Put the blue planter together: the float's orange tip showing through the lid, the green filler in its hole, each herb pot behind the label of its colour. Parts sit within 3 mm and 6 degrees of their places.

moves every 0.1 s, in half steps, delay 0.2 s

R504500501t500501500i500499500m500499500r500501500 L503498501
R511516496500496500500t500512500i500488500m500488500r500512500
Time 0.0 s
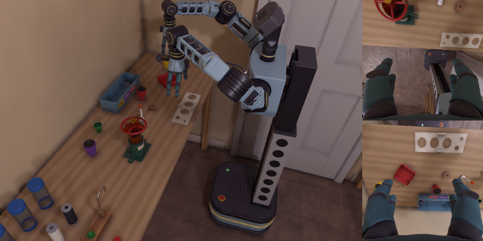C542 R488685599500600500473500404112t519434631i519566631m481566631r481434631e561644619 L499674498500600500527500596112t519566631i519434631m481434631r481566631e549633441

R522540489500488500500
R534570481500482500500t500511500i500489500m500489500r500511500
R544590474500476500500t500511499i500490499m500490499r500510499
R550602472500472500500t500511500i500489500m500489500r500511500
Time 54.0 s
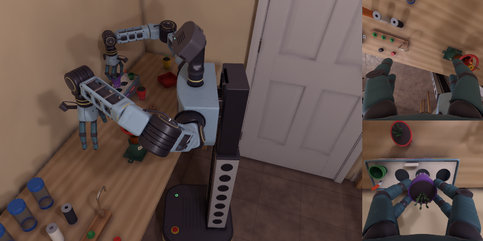C542 R412719583500600500468500405040t519472630i519528631m481529631r481471631e486664604 L429673424500600500502500600112t519566631i519434631m481434631r481566631e491633381

hold
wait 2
R503498495
hold
hold
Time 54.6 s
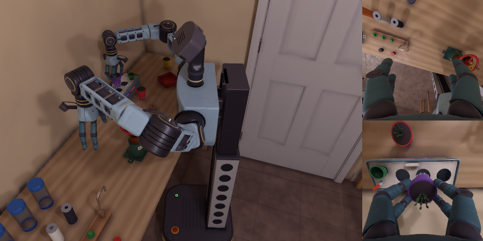C542 R412718583500600500467500405040t519472630i519528631m481529631r481471631e486664604 L429673424500600500502500600112t519566631i519434631m481434631r481566631e491633381

hold
hold
R502510499
R502522499
R501534497
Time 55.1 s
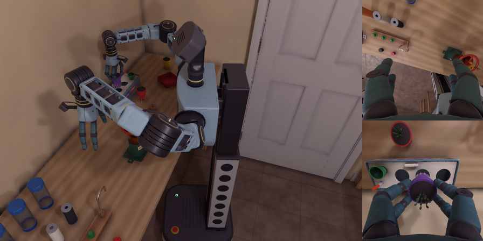C542 R412719583500600500467500405040t519472630i519528631m481529631r481471631e486664604 L429673424500600500502500600112t519566631i519434631m481434631r481566631e491633381

R501540497
R502546499
R502550499
R504554499e497522503
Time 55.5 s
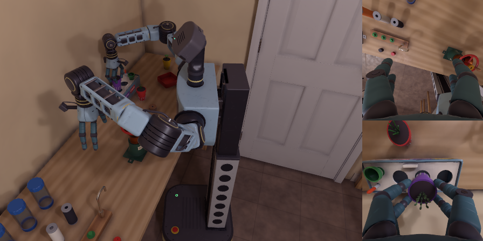C542 R412725582500600500467500405040t519472630i519528631m481529631r481471631e485666604 L429673424500600500502500600112t519566631i519434631m481434631r481566631e491633381

R504554499e497524503
R502548499
R502538499
R502526499
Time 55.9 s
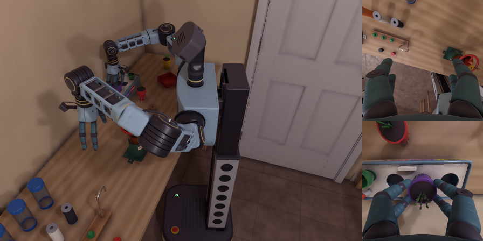C542 R412734583500600500467500405040t519472630i519528631m481529631r481471631e484669605 L429673424500600500502500600112t519566631i519434631m481434631r481566631e491633381

R504516499
R502508499
R502504499
hold
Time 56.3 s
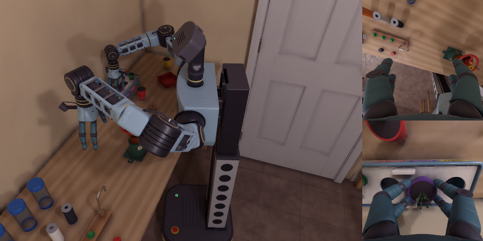C542 R412739583500600500467500405040t519472630i519528631m481529631r481471631e484670605 L429673424500600500502500600112t519566631i519434631m481434631r481566631e491633381

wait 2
Rt500505499i500490498m500490498r500510498
Rt500502500i500497500m500497500r500503500
Rt500499500i500501500m500501500r500499500
Rt500497500i500503500m500503500r500497500
Rt500495500i500505500m500505500r500495500
Rt500493500i500508500m500507500r500493500
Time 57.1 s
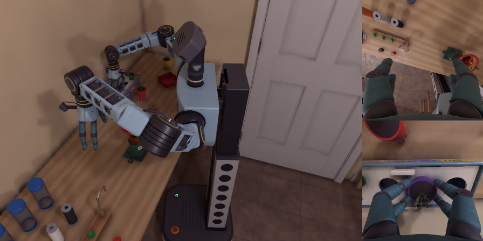C542 R412739583500600500467500405043t519470631i519529631m481530631r481469631e484670605 L429673424500600500502500600112t519566631i519434631m481434631r481566631e491633381

Ri500506500m500505500r500495500
Rt500497500
Ri500501500
hold
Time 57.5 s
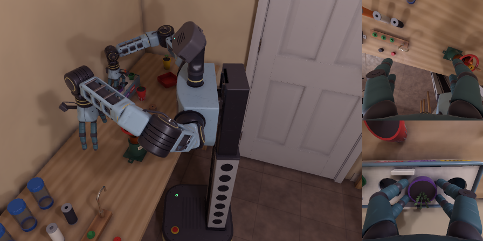C542 R412739583500600500467500405057t519463631i519536631m481536631r481463631e484670605 L429673424500600500502500600112t519566631i519434631m481434631r481566631e491633381

hold
R504468499
R506438498
R523416501500494500500
R547420504500486500500t500496500i500505500m500505500r500496500
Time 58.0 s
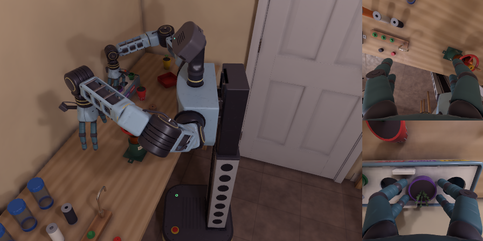C542 R412735583500600500467500405057t519463631i519536631m481536631r481463631e485670605 L429673424500600500502500600112t519566631i519434631m481434631r481566631e491633381

R580446509500478500500
R607476513500472500500i500504500m500504500
R620508515499468498500
R622526515499468498500
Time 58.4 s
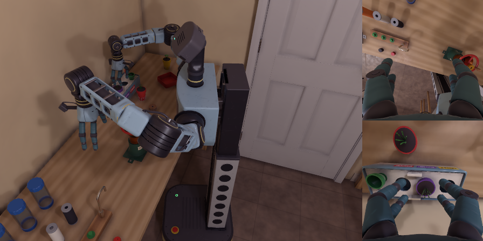C542 R423725584499600500478500402064t519460631i519540631m481540631r481460631e496672610 L429673424500600500502500600112t519566631i519434631m481434631r481566631e491633381

R608536511501472497500
R588536508501476497500
R556526504
R528512502499492498500
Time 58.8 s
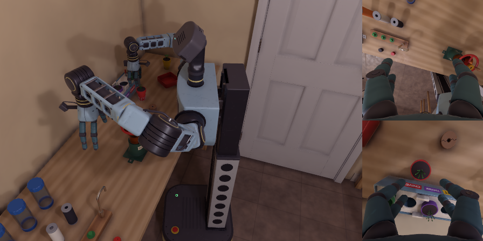C542 R441730586499600500495500400065t519460631i519541631m481541631r481460631e513682613 L429673424500600500502500600112t519566631i519434631m481434631r481566631e491633381

hold
R504500499
hold
hold
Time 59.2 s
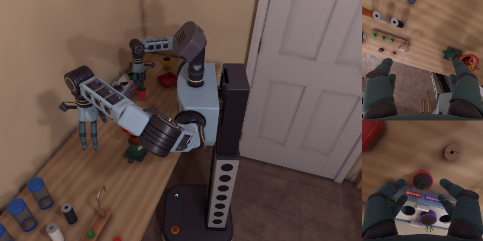C542 R445732587500600500499500400065t519460631i519541631m481541631r481460631e517684613 L429674424500600500502500600112t519566631i519434631m481434631r481566631e491633381

R502518499
R502536499
R502548499
R504544499t500505500i500495500m500495500r500505500
R504536499500500500500t500504500
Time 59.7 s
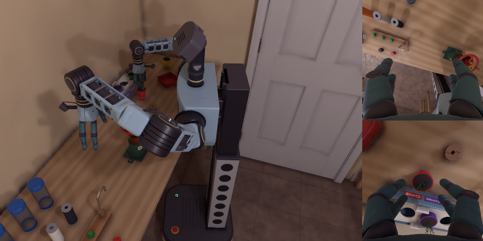C542 R445736587500600500498500400065t519460631i519541631m481541631r481460631e517685613 L429673424500600500502500600112t519566631i519434631m481434631r481566631e491633381

R504526499t500504500
R502520499t500503500i500496500m500496500r500504500
R502514499t500507500i500490499m500490499r500510499
R502512499t499500500i500499500m500499500r500501500
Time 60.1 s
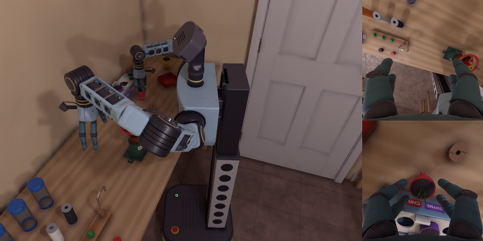C542 R445742587500600500498500400056t519464631i519536631m481537631r481464631e517685613 L429673424500600500502500600112t519566631i519434631m481434631r481566631e491633381

R502508499i500502500r500498500
Rt500497500m500504500
hold
hold
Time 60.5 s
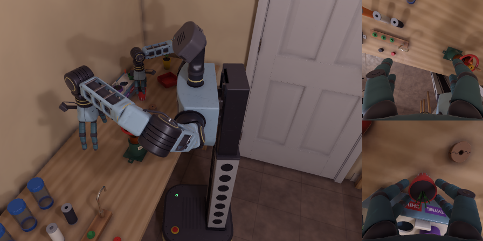C542 R445744587500600500498500400053t518465631i519534631m481534631r481466631e517685613 L429673424500600500502500600112t519566631i519434631m481434631r481566631e491633381

Rt500511500i500489500m500489500r500511500
Rt500503500i500495500m500495500r500505500
Rt500503500
Rt500501500i500499500m500498500r500502500
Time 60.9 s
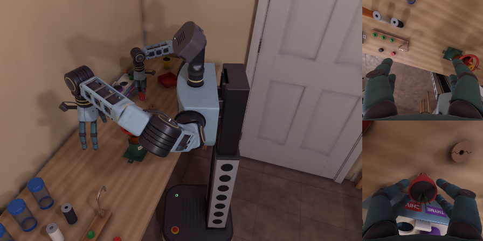C542 R445744587500600500498500400044t519470631i519530631m481531631r481470631e517685613 L429673424500600500502500600112t519566631i519434631m481434631r481566631e491633381

Rt500505499i500493499m500493499r500507499
Rt500509499i500488498m500487498r500513498
Rt500509498i500486497m500485497r500515497
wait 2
Ri500487497
hold
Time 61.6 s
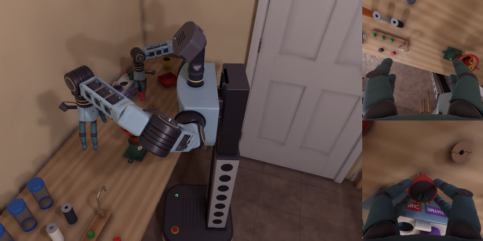C542 R445744587500600500498500400040t519472631i519529631m481529631r481471631e517685613 L429673424500600500502500600112t519566631i519434631m481434631r481566631e491633381

hold
R500468500500490500500
R494432502500480500500
R487398504500466500500
R476380510500454500500
R459378517502446499500
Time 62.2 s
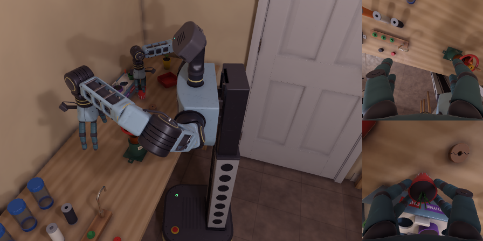C542 R444737587500600500505500400040t519472631i519529631m481529631r481471631e516684613 L429673424500600500502500600112t519566631i519434631m481434631r481566631e491633381

R441388527502442499500
R416428539502442499500
R397472546500444500500e417448484
R395504547500448500500
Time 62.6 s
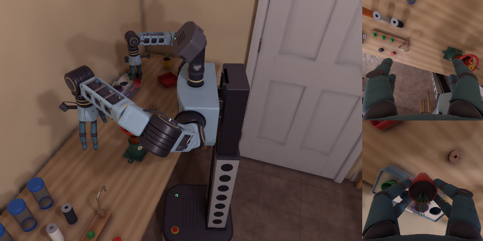C542 R436718591500600500536500407040t519472631i519529631m481529631r481471631e506677612 L429673424500600500502500600112t519566631i519434631m481434631r481566631e491633381

R411516544503456501500
R444514528503472503500
R475508514
hold
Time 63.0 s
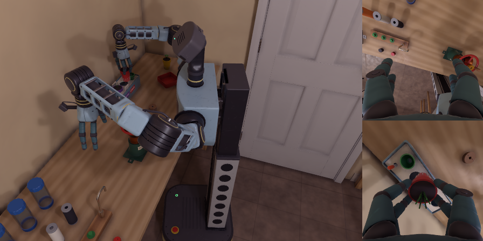C542 R419718598501600499562499421040t519472631i519529631m481529631r481471631e494671609 L429674424500600500502500600112t519566631i519434631m481434631r481566631e491633381

hold
R502500499
hold
hold
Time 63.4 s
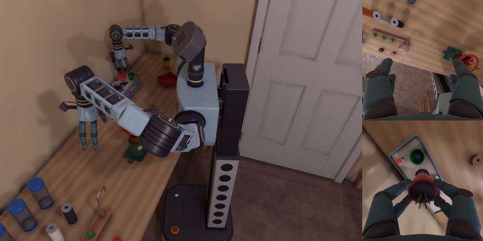C542 R418719600500600500564500424040t519472631i519529631m481529631r481471631e493671609 L429673424500600500502500600112t519566631i519434631m481434631r481566631e491633381

R502510499
R502522499498500501500
R502532499
R502538499
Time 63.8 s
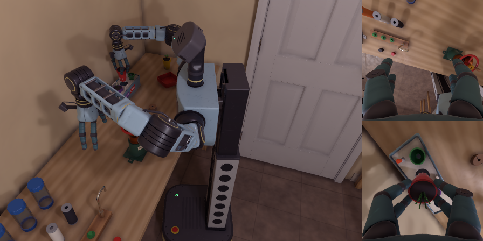C542 R417720600500600500564500423040t519472631i519529631m481529631r481471631e493671609 L429673424500600500502500600112t519566631i519434631m481434631r481566631e491633381

R502546499
R502550499
R504554499
R504554499
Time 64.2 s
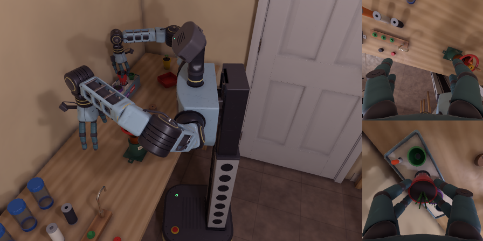C542 R417727600500600500564500423040t519472631i519529631m481529631r481471631e493673609 L429673424500600500502500600112t519566631i519434631m481434631r481566631e491633381

R504548499
R502538499
R501524497
R501516497
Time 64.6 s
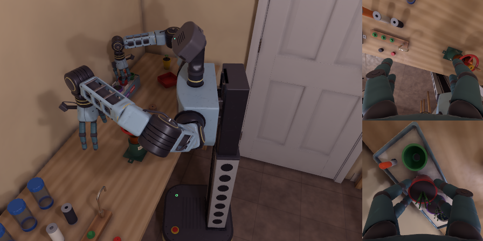C542 R417736600500600500564500423040t519472631i519529631m481529631r481471631e493675609 L429673424500600500502500600112t519566631i519434631m481434631r481566631e491633381

R501508497
R502504499
hold
R504500499
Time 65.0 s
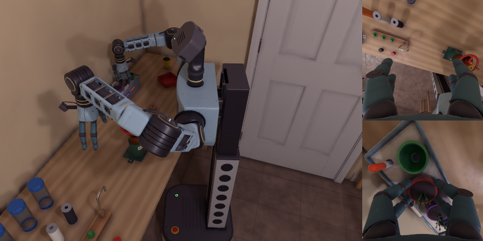C542 R417739600500600500564500423040t519472631i519529631m481529631r481471631e493675609 L429673424500600500502500600112t519566631i519434631m481434631r481566631e491633381

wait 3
Rt500505499i500490498m500490498r500510498
Rt500502499i500497499m500496499r500503499
Rt500499500i500501500m500501500r500499500
Rt500497500i500503500m500503500r500497500
Rt500495500i500505500m500505500r500495500
Rt500492500i500507500m500507500r500493500
Rm500505500
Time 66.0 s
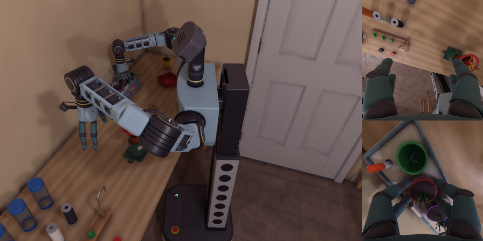C542 R417740600500600500564500423045t519470630i519531631m481532631r481469631e493675609 L429673424500600500502500600112t519566631i519434631m481434631r481566631e491633381

Rt500497501i500503500r500497500
hold
hold
R502464499
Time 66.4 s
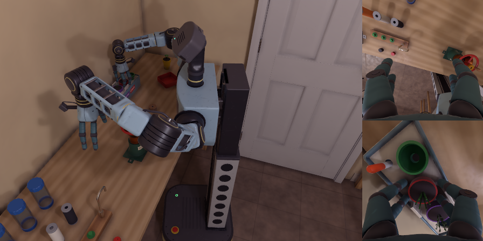C542 R417740600500600500564500423057t519463631i519536631m481537631r481464631e493675609 L429673424500600500502500600112t519566631i519434631m481434631r481566631e491633381

R503428503
R511402522500494500500
R520402546500488500500t499495500i500505500m500504500r500495500
R535426579500482500500
